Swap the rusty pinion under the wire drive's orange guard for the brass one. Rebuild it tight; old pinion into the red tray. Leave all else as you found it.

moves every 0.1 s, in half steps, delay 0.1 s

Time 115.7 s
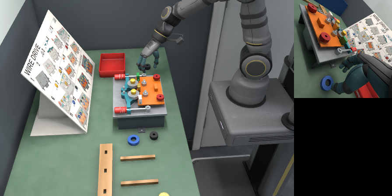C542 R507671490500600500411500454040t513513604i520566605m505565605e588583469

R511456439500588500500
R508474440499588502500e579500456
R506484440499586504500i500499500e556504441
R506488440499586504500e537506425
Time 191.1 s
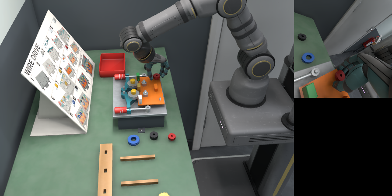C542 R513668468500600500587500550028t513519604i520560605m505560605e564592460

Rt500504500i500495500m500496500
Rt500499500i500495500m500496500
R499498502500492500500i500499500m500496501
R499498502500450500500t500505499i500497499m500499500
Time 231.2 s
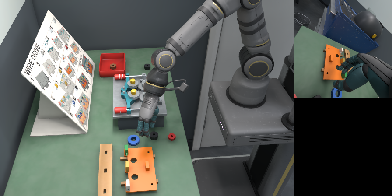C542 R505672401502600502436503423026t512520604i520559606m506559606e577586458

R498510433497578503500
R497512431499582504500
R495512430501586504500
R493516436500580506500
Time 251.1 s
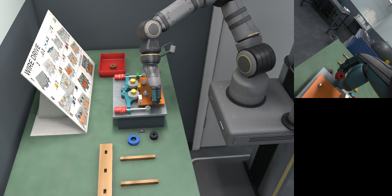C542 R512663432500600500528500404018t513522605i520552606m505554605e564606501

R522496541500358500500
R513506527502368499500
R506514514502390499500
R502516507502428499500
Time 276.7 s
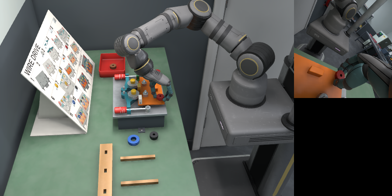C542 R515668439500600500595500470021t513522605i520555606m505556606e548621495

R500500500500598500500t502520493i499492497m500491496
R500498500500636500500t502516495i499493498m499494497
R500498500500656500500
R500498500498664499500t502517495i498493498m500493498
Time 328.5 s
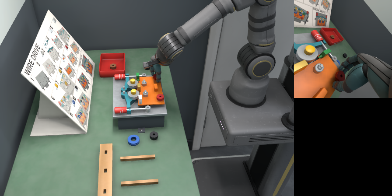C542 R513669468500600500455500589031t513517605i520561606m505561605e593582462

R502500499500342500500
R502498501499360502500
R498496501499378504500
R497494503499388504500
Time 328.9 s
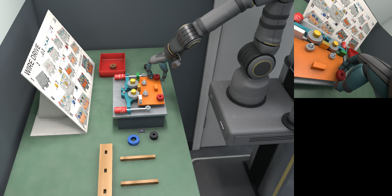C542 R514669467502600500405502530031t513517605i520561606m506561605e606583467

R495494505501394504500
R496496505501396504500e498528628
R497500503499392502500
R498504501500376500500
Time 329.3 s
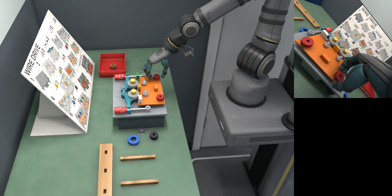C542 R513667468499600501403499475031t513517605i520561606m506561605e608586484

R500508500499358498500
R500512500499344498500
R500512500501336498500
R500512500501332498500
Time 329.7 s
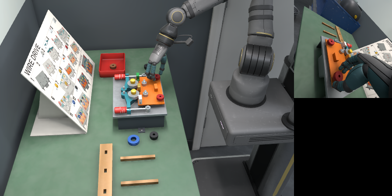C542 R513667468499600500448500414031t513517605i520561606m506561605e597601510

R500510500501332498500
R499506502501332498500
R498504501500332500500
R498500501500334500500
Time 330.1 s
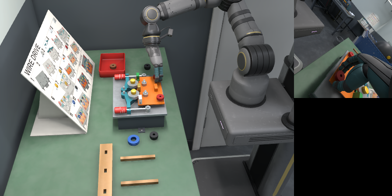C542 R513669468500600500535500406031t513517605i520561606m506561605e575616516

R498500499500342500500e381528442
R498496499502384499500
R498496499502430499500
hold
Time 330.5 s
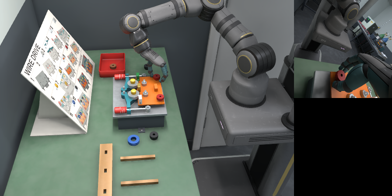C542 R513669468500600499587499450031t513517605i520561606m506561605e560619509

R500496500
hold
hold
Rt500503500i500497500m500497500
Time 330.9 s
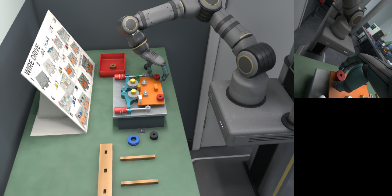C542 R513669468501600500589499455031t513517605i520561606m506561605e559619508

Rt500506500i500494500m500495500
hold
Rt500505500i500494500m500495500
Rt499500500i500494500m500495500
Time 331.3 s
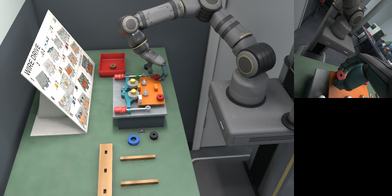C542 R513669468500600500589500455022t513522605i520556606m506556605e559619508

R500498500500508500500i500499500m500495500
R499498502500546500500t500507498i499496499m500498499
R498500501499590502500t501517495i498493497m499495497e560474529
R498500501499626502500t503525491i498488495m499491495
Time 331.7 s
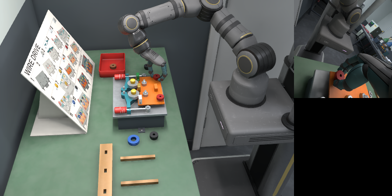C542 R513669468500600500579500439019t512522604i520554606m506555605e563618510

R500498500500644500500t503525491i498487495m499490495
R500498500498652499500m500490496
R500498500498654499500i498487496
R498498499498654501500t504524491
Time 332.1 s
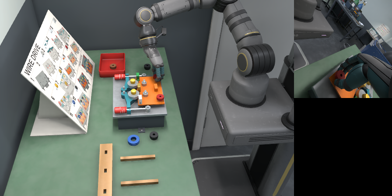C542 R513669468500600501514501401017t512524604i520554605m505554605e580610514

R498498499498654501500
R498498499498654501500
R500498500498654501500
R500498500498650501500
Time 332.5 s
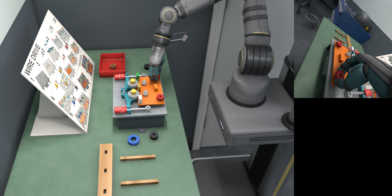C542 R513668468500600501437500422018t512523604i521553605m506554605e600596504

R499500502498644499500e557418333
R499502502498632499500e535440344
R498504499498618499500
R498504499498608501500e505476379
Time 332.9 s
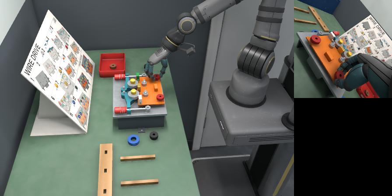C542 R513668468500600501401500484017t512524604i521554606m506554605e607585479

R498504499498606501500
R498504499498610501500t505524491m499489495
R498504499500618500500
R498502499502630501500
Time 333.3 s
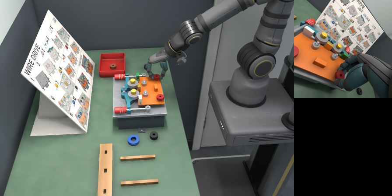C542 R513668468501600499409501540017t512524604i521554606m505554605e606582465

R498502499501642502500
R498500499503650503500
R498500499503652503500
R498502499502654501500
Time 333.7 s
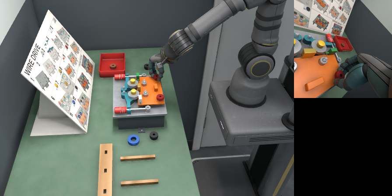C542 R513668468500600499462500592017t513524604i521553605m505554604e591583462

R498502499502654501500
R500502500501656498500
R500502500501650498500
R500502500501634498500
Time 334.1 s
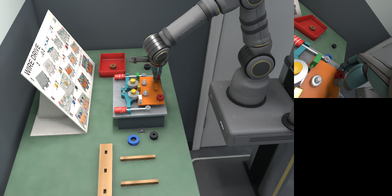C542 R513669468499600500541501591017t513524604i521553605m505554604e573587461

R500502500501614498500
R500500500499600498500
R500500500499592498500
R500502500499590498500
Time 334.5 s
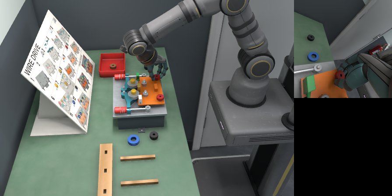C542 R513669468499600501584500554017t512524604i521553605m505554605e564592462

R500500500499582498500t507524491i497487495m500490496
R500500500499560498500
R501500498
R501500498498516499500
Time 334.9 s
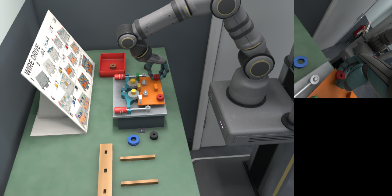C542 R513669468500600501598499522017t510524604i521553605m506555605e560594463

hold
Rt511524491
hold
R500500500500500500500
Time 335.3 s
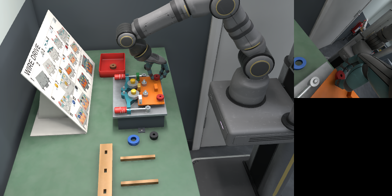C542 R513669468500600500598500519017t510524604i521553605m506555605e560594463

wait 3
Rt510520493i497489496m499491496
R501500498t504508498i499496499m500496499
R501500498498502499500t500499500i500501500m500501500
Rt500499500
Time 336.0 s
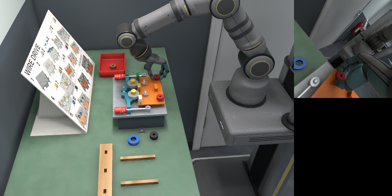C542 R513669468500600501598500519019t510523604i521553605m506556605e560594463

Rt500499500i500502500m500502500
Rt501498500i500502500m500502500
R501494498t501495500i500506500m500505500
R500488500t502489500i500512500m500510500
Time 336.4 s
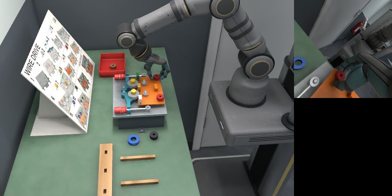C542 R513669468500600500598500519025t510520604i521557605m506558605e560594463

R500478500500494500500t502488500i499514500m500513500
R500468500500484500500t502491500m500509500
R501460498500458500500i499505500
R499454496500430500500
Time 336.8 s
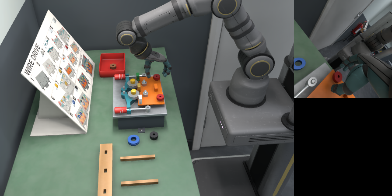C542 R513665468500600500597500526048t512509604i520570605m506570605e562593463

R501460482500402500500
R501470465500386500500
R505484443500370500500
R506496427500362500500
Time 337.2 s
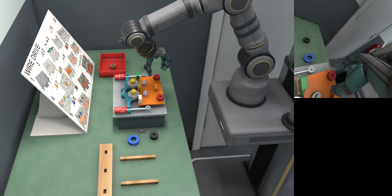C542 R513660463500600500568500573049t512508604i520570605m506570605e570589460

R507502417500354500500
R506504412500352500500
R500506411502352501500
R494506411502352501500
